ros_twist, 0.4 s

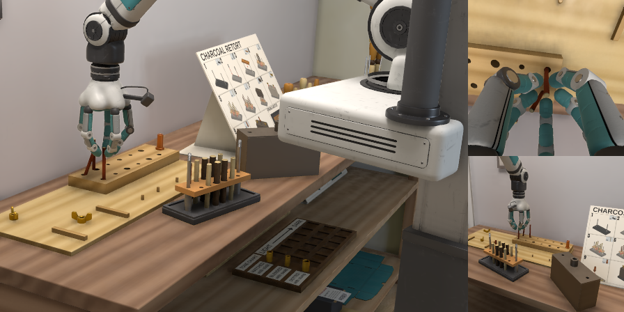R 672 125 102, 0 0 -100, 55 83 0, 23, tips 0 -19 147, 18 -6 147, 11 15 147, -11 16 146, -18 -6 147. Base. Camera -531 1188 580, 60 -75 -29, -77 -64 6

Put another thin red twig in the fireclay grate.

twist: {linear: {x: 0.001, y: 0.002, z: 0.000}, angular: {x: 0.00, y: 0.00, z: 0.00}}
gripper: {position: 0.013}
thumb: {thumb_x: 0.000, thumb_y: 0.013, thumb_z: 0.000}
index: {index_x: -0.013, index_y: 0.003, index_z: 0.000}
middle: {middle_x: -0.008, middle_y: -0.013, middle_z: 0.000}
ring: {ring_x: 0.005, ring_y: -0.009, ring_z: 0.000}
little: {little_x: 0.013, little_y: 0.003, little_z: 0.000}
cmd_vel: {linear: {x: 0.000, y: 0.000}, angular: {z: 0.000}}
